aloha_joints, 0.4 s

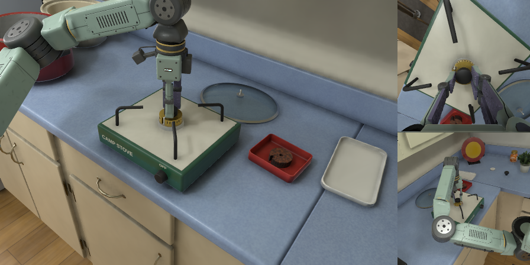R joints -38 106 67 98 70 109 167, 680 -109 120, 0 -1 -100, 80 60 0, 32. Torso joints 618. Base. Camera 197 -583 575, 62 49 -62, 65 -76 6
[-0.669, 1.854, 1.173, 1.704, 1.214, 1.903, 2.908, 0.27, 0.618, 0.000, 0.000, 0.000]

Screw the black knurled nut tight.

[-0.666, 1.859, 1.176, 1.705, 1.217, 1.905, 2.898, 0.39, 0.618, 0.000, 0.000, 0.000]
